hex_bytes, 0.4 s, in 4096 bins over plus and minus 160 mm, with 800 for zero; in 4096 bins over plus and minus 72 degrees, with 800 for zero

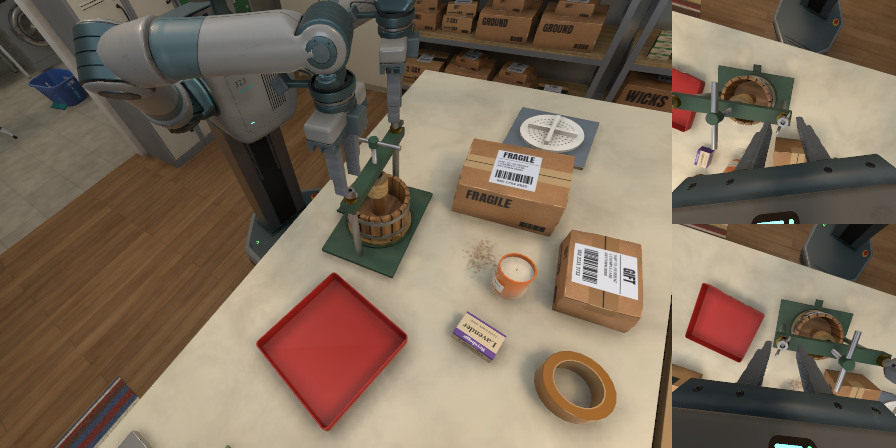R -43 451 458, 0 100 0, 44 0 90, 46. L 69 451 665, -1 100 0, 19 0 98, 46. Base. Camera 731, -11 78 61, 99 14 0

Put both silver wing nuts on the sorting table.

7F87F97FF800800800A387F47FB8078077FC804A3A802801801
